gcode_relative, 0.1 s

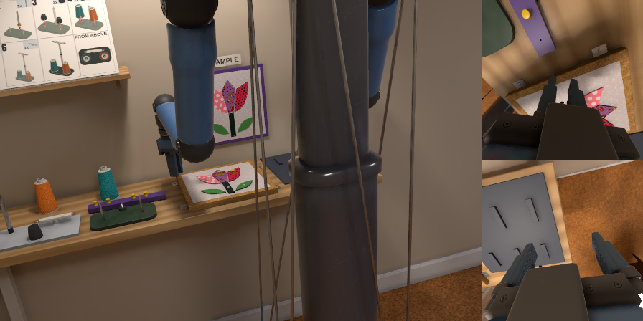R 567 -381 141, 0 0 -100, 0 -100 0, 94. L 518 264 81, 0 0 -100, 83 -56 0, 22. Base. Camera -898 372 614, 91 -21 -35, -26 -96 -10

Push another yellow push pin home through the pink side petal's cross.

T2 G91 G1 X-2.1 Y22.4 Z0.0
